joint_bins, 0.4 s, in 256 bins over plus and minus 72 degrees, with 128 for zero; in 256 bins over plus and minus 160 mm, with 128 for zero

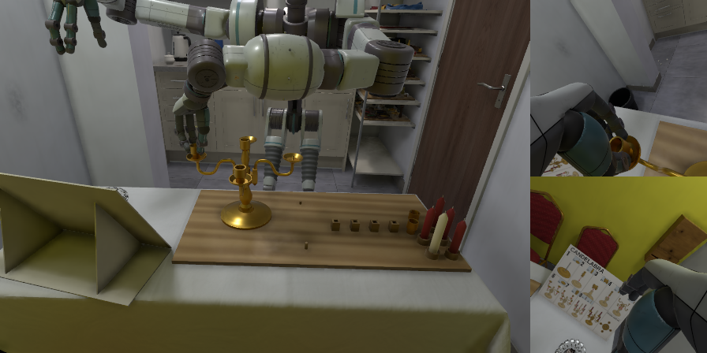R joints 33 97 14 114 89 -72 26, 604 -509 487, 0 0 -100, 100 0 0, 119, tips 21 -14 152, 30 130 154, 6 130 155. L joints 108 10 -85 81 112 -74 -59, 642 -217 237, 0 3 -100, 58 81 3, 17, tips 22 -39 153, 33 -76 154, 8 -77 154. Torso joints 454. Base. Camera 1419 96 565, -88 -14 -46, -16 99 1

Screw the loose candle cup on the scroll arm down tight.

128 128 128 128 128 128 128 255 128 128 128 128 128 128 128 128 128 133 108 121 101 137 83 55 6 128 128 128 128 128 128 128 128 128 128 128 128 128
